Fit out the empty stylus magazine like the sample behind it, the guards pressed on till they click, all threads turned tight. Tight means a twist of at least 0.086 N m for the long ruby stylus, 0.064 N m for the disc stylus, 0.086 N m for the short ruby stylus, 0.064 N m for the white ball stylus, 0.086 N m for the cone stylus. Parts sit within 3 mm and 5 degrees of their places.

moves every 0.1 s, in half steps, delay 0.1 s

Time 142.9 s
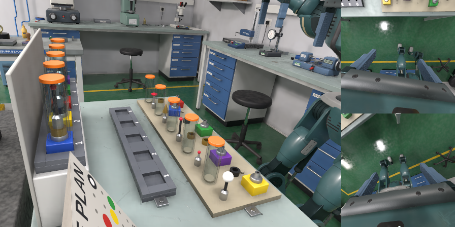C525 R589512474500600501487499599110e594469547 L592518380500600500486500599110e652454336

hold
B503502504
B512506513
B525511526
B537517539
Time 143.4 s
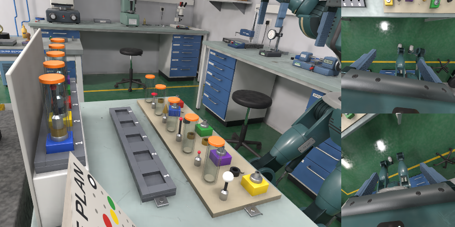C525 R585512468500600501483499599110e587469541 L591517374500600500482500598110e652454333

B546522549
B553526556
B556528560
B556529561
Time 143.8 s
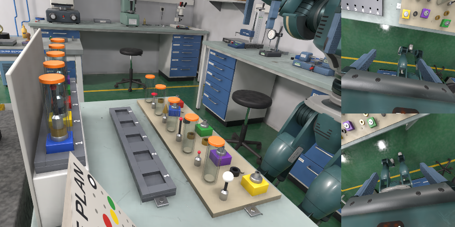C525 R564512439500600501467499595110e555469512 L585518348500600500467500594110e653454317

B554527559
B548524553
B541520545
B531515533
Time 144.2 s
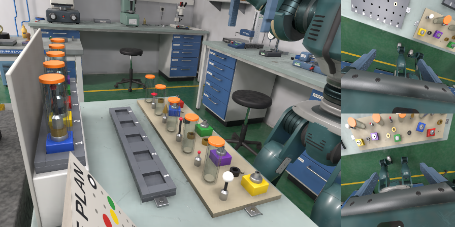C525 R548512407500600501453499588110e528469478 L584518320500600500452500588110e656454301

B519509521
B507504509
hold
hold
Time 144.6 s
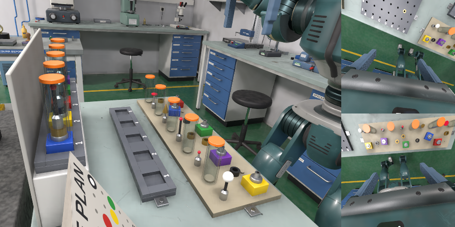C525 R546512400500600501449499586110e523469469 L585518314500600500449500586110e657454297

hold
hold
hold
hold
